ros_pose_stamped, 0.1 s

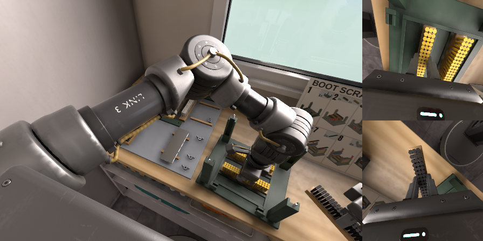R 374 -329 126, -7 -7 -99, -72 69 0, 20. L 437 -73 50, 2 10 -99, 99 -15 0, 20. Base. Camera 123 29 631, 61 25 -76, 38 -93 0
right_pose: {position: {x: 0.3737, y: -0.3291, z: 0.1259}, orientation: {x: 0.393, y: -0.918, z: 0.019, w: 0.049}}
right_gripper: {position: 0.0200}
left_pose: {position: {x: 0.4368, y: -0.0726, z: 0.0497}, orientation: {x: -0.758, y: -0.650, z: -0.041, w: 0.033}}
left_gripper: {position: 0.0203}
base: {forward: 0.0000, left: 0.0000, turn_left: 0.000}

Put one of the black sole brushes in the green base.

right_pose: {position: {x: 0.3733, y: -0.3289, z: 0.1259}, orientation: {x: 0.393, y: -0.918, z: 0.019, w: 0.049}}
right_gripper: {position: 0.0000}
left_pose: {position: {x: 0.4369, y: -0.0728, z: 0.0524}, orientation: {x: -0.759, y: -0.649, z: -0.041, w: 0.033}}
left_gripper: {position: 0.0353}
